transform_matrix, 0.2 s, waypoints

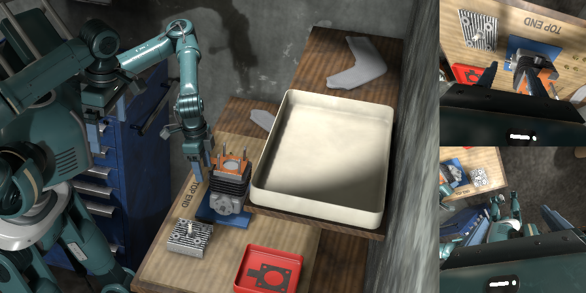R 311 -167 527, 0 0 -100, 0 -100 0, 110. L 411 177 184, 19 0 -98, 0 100 -1, 62. Base. Camera 799 -1071 1240, -21 77 -60, 96 29 3
right matrix: 1.000 -0.001 0.000 0.311 -0.001 -1.000 0.000 -0.167 0.000 0.000 -1.000 0.527; gripper: 0.110
left matrix: -0.981 -0.001 0.195 0.411 -0.002 1.000 -0.005 0.177 -0.195 -0.005 -0.981 0.184; gripper: 0.062
base: 0.000 0.000 0.000

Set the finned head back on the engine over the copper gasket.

right matrix: 1.000 0.000 0.000 0.311 0.000 -1.000 0.000 -0.166 0.000 0.000 -1.000 0.527
left matrix: -1.000 -0.002 0.029 0.411 -0.003 1.000 -0.007 0.089 -0.028 -0.007 -1.000 0.143; gripper: 0.110
base: 0.000 0.000 -0.001
